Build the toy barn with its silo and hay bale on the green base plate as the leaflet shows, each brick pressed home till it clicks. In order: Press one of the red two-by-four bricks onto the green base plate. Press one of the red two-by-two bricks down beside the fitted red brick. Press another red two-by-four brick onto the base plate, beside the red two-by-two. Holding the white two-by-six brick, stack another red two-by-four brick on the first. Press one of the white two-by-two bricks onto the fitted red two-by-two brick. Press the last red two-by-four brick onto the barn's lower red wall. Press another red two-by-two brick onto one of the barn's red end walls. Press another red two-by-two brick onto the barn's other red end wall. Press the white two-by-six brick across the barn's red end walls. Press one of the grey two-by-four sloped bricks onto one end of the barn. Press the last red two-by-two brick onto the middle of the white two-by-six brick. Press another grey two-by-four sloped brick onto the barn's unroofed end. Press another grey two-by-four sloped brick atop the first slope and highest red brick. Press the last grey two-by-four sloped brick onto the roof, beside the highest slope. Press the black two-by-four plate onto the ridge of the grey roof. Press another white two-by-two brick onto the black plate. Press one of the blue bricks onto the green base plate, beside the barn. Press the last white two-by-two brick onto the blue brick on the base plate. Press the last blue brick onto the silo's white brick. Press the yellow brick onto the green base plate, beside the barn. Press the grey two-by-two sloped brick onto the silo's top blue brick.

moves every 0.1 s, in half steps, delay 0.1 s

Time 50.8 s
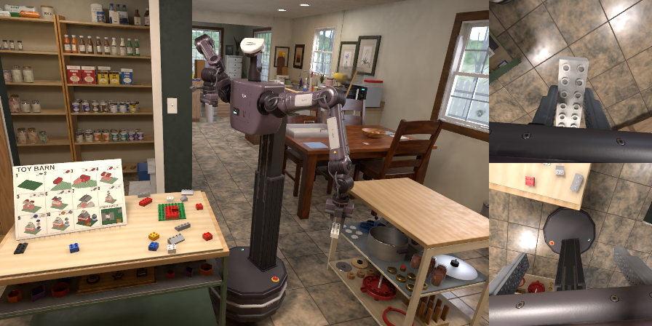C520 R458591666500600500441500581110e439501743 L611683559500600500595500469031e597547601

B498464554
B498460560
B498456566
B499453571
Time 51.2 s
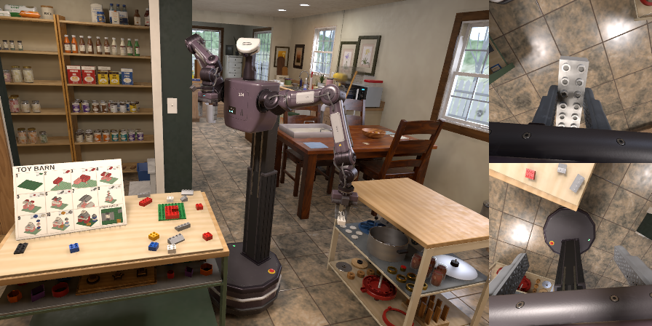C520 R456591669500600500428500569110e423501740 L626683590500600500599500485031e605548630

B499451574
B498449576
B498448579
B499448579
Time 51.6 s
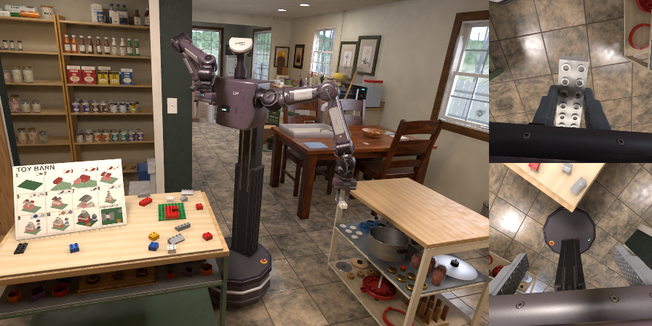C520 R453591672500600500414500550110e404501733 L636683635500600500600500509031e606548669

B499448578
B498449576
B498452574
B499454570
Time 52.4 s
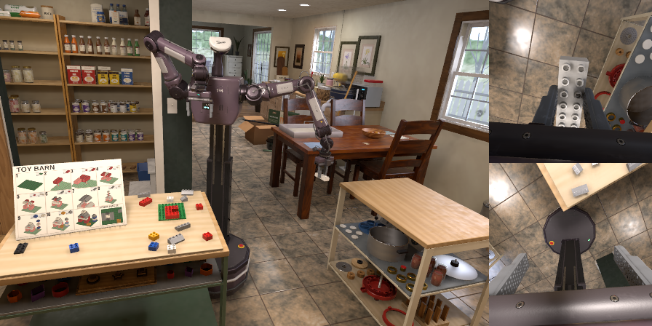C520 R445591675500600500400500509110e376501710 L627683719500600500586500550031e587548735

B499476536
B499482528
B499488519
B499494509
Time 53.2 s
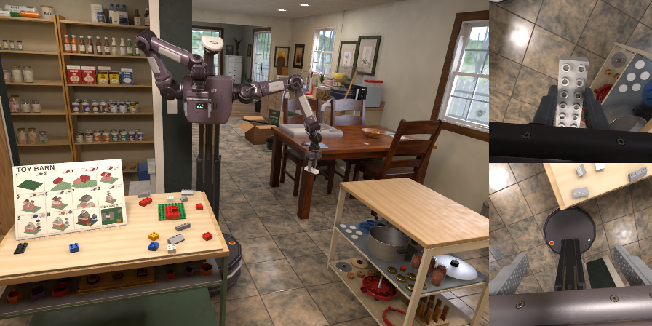C520 R444591675500600500400500498110e372501703 L620683739500600500580500560031e579548749

hold
R487510496500518500472
R482524489500540500500
R475538482500560500500
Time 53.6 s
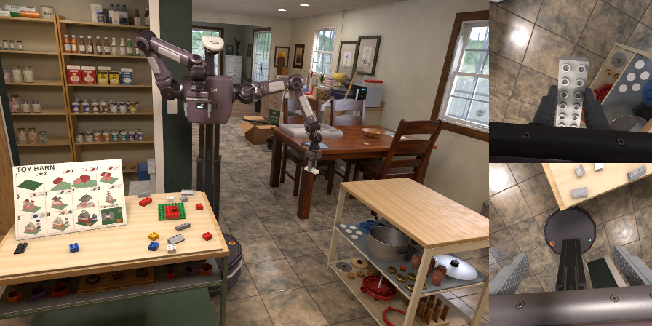C520 R442593674500600500400500508110e371502701 L619683739500600500580500560031e579548749

R467548475500574500500
R463552474498582500500
R463552474498584500500e487526470
R463550474498584500500e487526470
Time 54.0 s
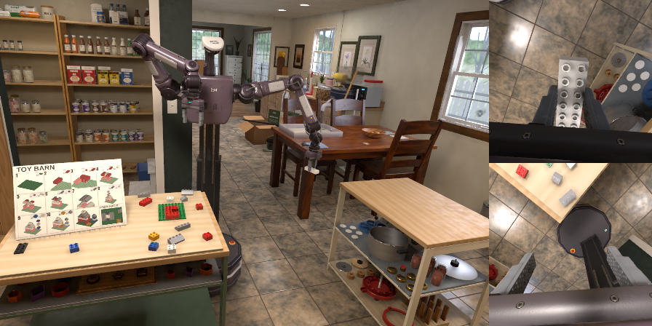C520 R436604668500600500421500561082e367508694 L619683739500600500580500560031e579548749

R466550475498584500500e487530468
R466552475500584500500e485532468
R463552474500584500500e485534470
R463552472498584500500e485534472
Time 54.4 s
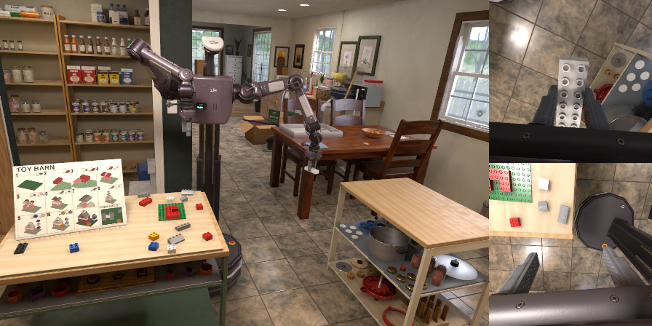C520 R428616662500600501475499597082e363516687 L619683739500600500580500560031e579548749

R463552474498584500500e485536472
R465550473498584500500e484538474
R465550473498584500500e477550471
R465552473500584500500e473560472
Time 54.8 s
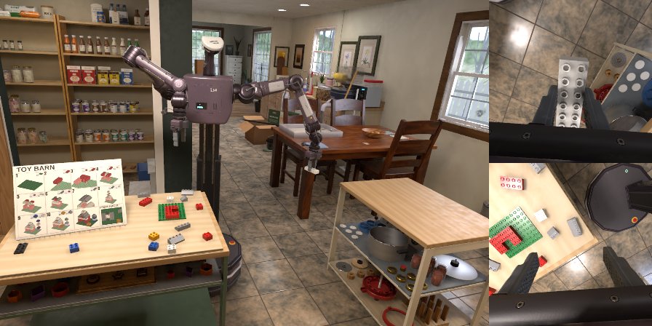C520 R421628655500600500539500592082e359525681 L619683739500600500580500560031e579548749

R463552474500584500500
R463552474498584500500e475560482
R465552473498584500500e473560484
R465552473498582500500
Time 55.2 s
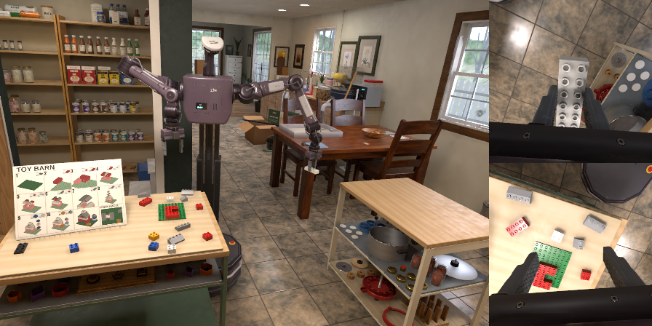C520 R413640649500600501587500549082e352539677 L619683739500600500580500560031e579548749

R465552473498582500500
R465552473500584500500
R465550473500584500500
R463550474498584500500
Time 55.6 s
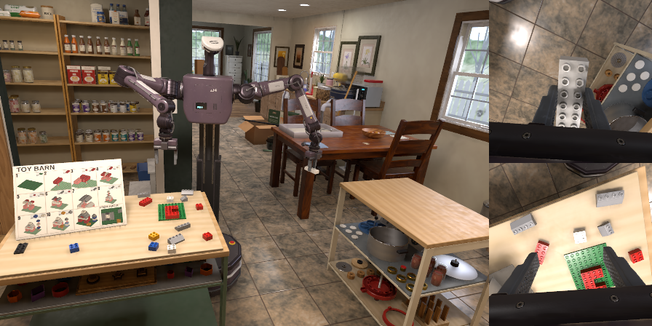C520 R406652642500600501599500486082e349549676 L619683739500600500580500560031e579548749

R463552474498584500500e495536495
R465552473500584500500e501534492
R465552473500584500500e497540494
R465552473498584500500e497542496
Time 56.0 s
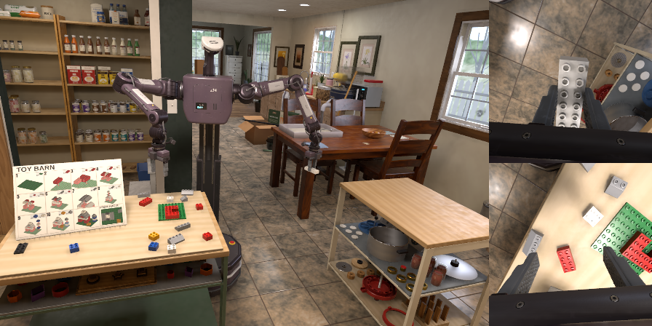C520 R398664635500600501570501428082e348557675 L619683739500600500580500560031e579548749

R465552473498584500500e499540496
R465550471498584500500e501542496
R465552471500584500500e507544495
R467554475500582500500e508542497
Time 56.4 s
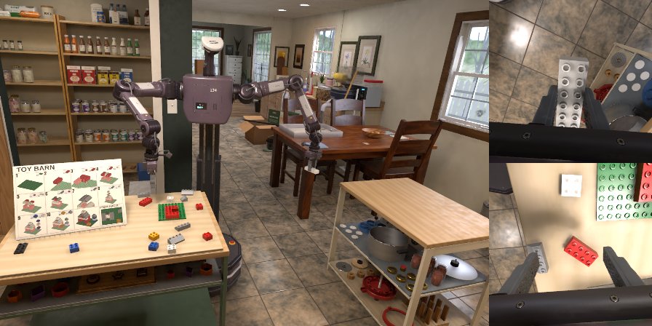C520 R390676629500600500512500401082e348567674 L619683739500600500580500560031e579548749

R468552477498576500500e509542494
R475548482498556500500e511538494
R484540490500536500500e513528494
R493522497500516500500
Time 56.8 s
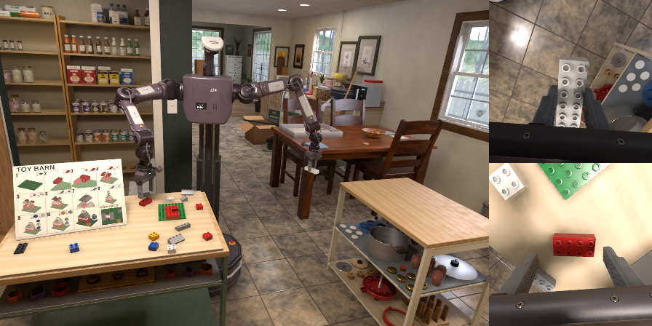C520 R384687624500600500462500407082e350575673 L619683739500600500580500560031e579548749

R496506501498504500500
hold
R498498502
hold
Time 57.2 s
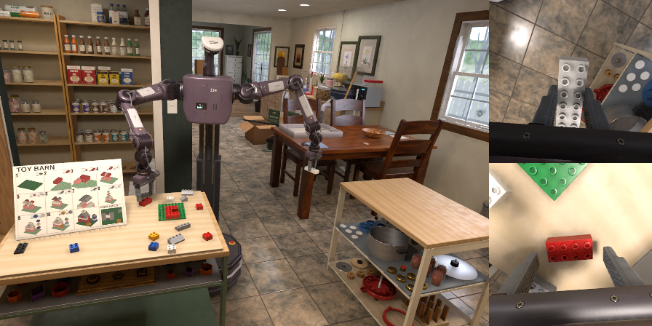C520 R384689623500600500458500409082e350575673 L619683739500600500580500560031e579548749

hold
hold
R496498503
hold
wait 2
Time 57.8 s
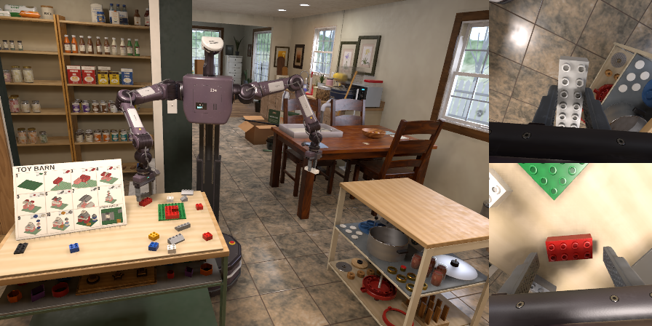C520 R384689623500600500458500409082e350575673 L619683739500600500580500560031e579548749

R500514502
R502530502
R501532504
R500524502500500498460
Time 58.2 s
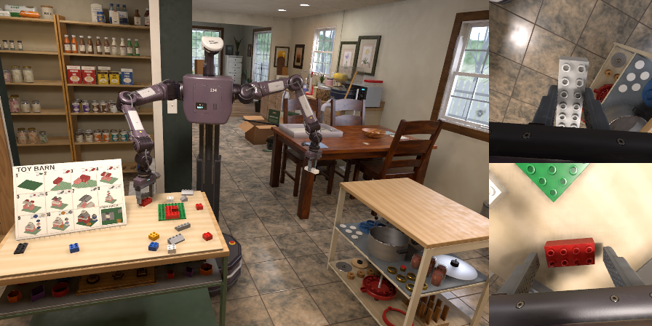C520 R384694624500600500458500409082e352578672 L619683739500600500580500560031e579548749

R498512502500500498460
R498502502500500500460
hold
R498500502500500500460
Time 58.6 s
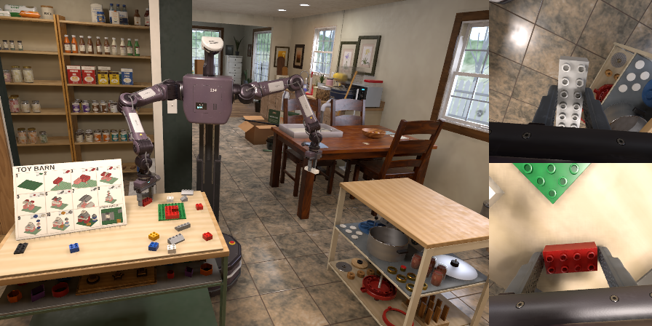C520 R385696624500600500458500409063e352579672 L619683739500600500580500560031e579548749

R496500503500500500490
R498496502500500500490
R498476502500500500490
R502452500500496500500
R521440491500472500500
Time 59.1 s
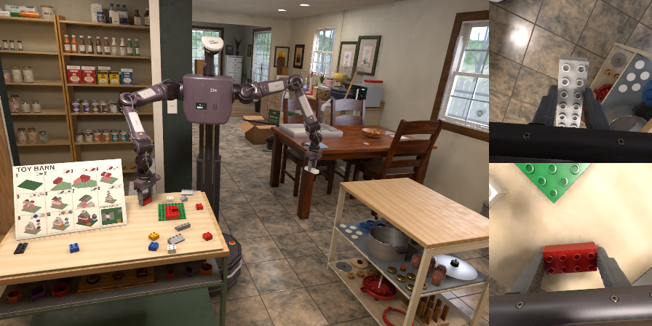C520 R385692623500600500458500409062e351576673 L619683739500600500580500560031e579548749

R539440481500444500500e527458477
R547450476500430500500
R540464475500426500500
R515480481500428500500
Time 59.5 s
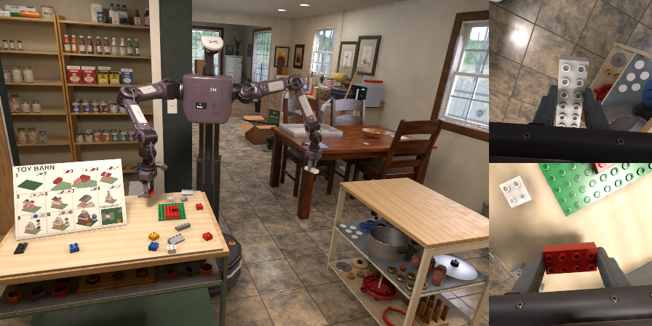C520 R393680619500600500500500400062e357569668 L619683739500600500580500560031e579548748

R494490487500434500500
R489514496500454498500
R492530499500478498500
R496524501
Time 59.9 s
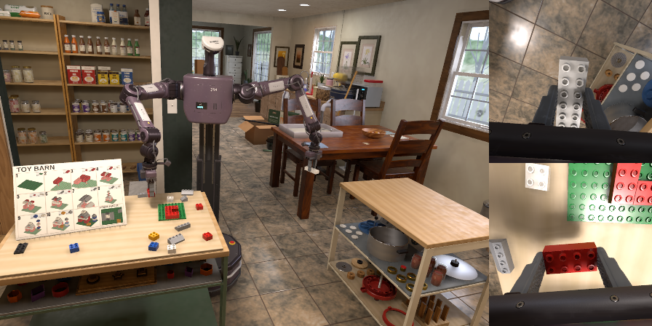C520 R393681616500600501541500409062e359568667 L619683739500600500580500560031e579548749

hold
R498500502
hold
hold
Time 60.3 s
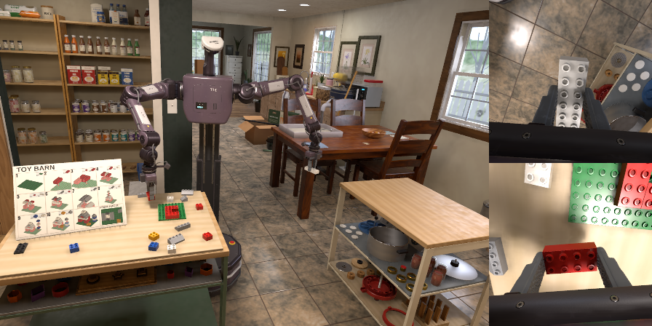C520 R393683616500600500542500409062e360569666 L619683739500600500580500560031e579548749

hold
hold
R496500503
hold
hold
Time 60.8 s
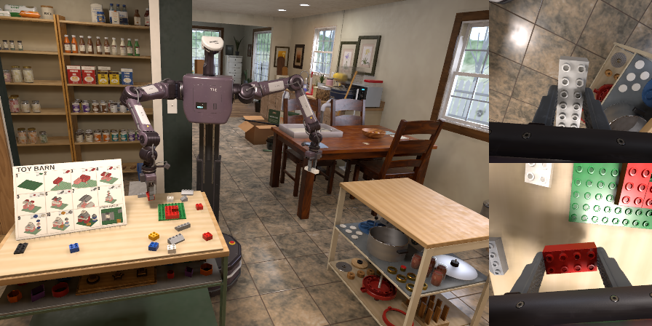C520 R393683616500600500542500409062e360569667 L619683739500600500580500560031e579548749

R498498502
hold
B500498503
B500490513
R498498502500498500500 B500479528
B500468542
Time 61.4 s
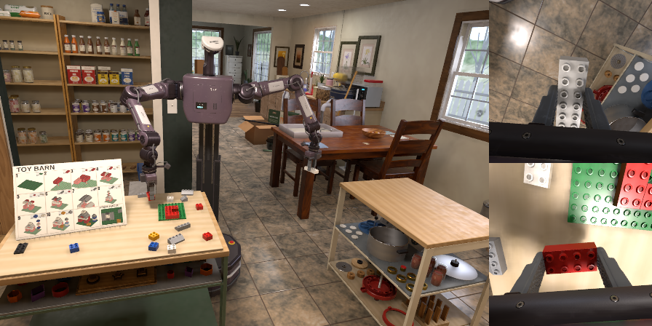C520 R395683614500600500545500411062e359569663 L617684743500600500579500562031e574548754

B501459553
B501453561
B502448567
B502446570
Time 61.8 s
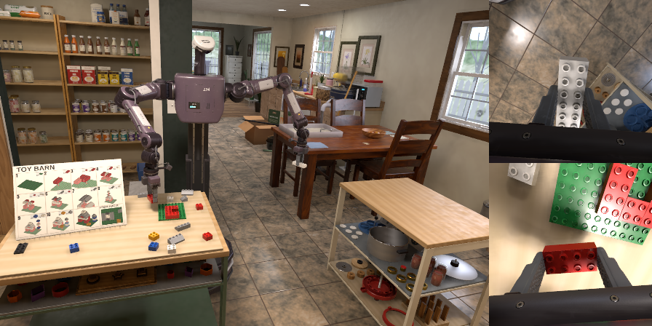C520 R399683606500600500560500420062e356569646 L596683771500600500567500574031e551547775

R502500500 B502447570
B502450567
B502454561
B501461552
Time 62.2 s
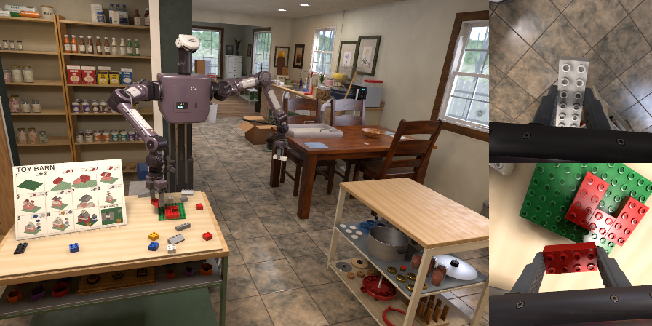C520 R408683596500600501576500434062e358569626 L566683799500600500549500587031e522548793

B501469540
B500479527
B500490513
hold
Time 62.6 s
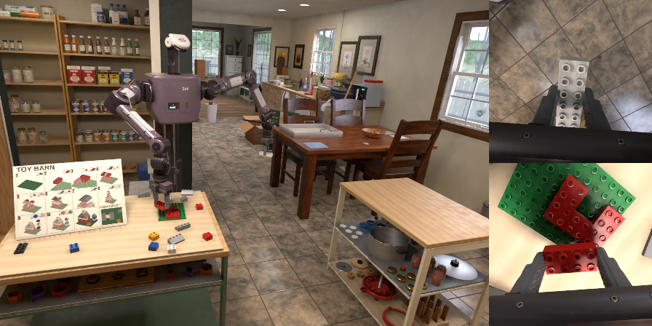C520 R413683591500600501582500443062e360569618 L547682810501600500540500592031e508548799

hold
hold
hold
hold
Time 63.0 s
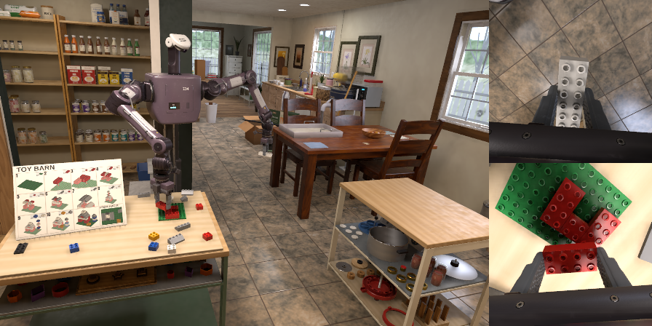C520 R415683591500600500582500443062e360569618 L549683811500600500540500592031e508548799

hold
hold
hold
hold
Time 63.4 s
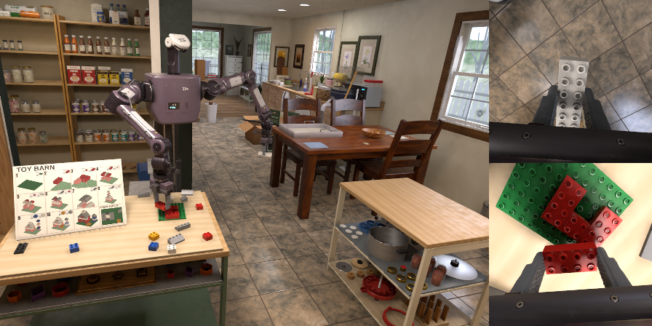C520 R414683591500600501582500443062e360569618 L548683811500600500540500592031e508548799

R506498501500482500500
R516498497500462500500e525502502
R526498496500444500500e531506505
R534498496500428498500e533510505
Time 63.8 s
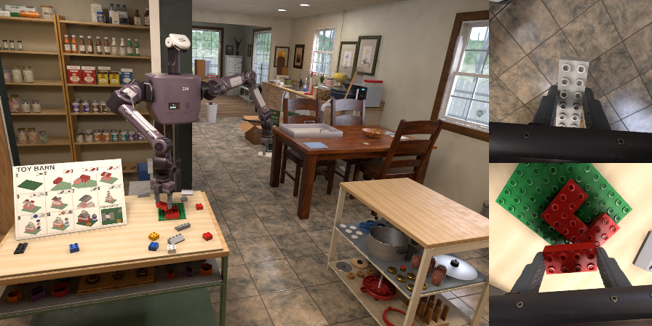C520 R417683591500600501592501461062e364569618 L548683811500600500540500592031e508548799

R538498496500422498500e535514506
R536502496500426500500e538516510
R526512498500444500500
R514518500498464498500
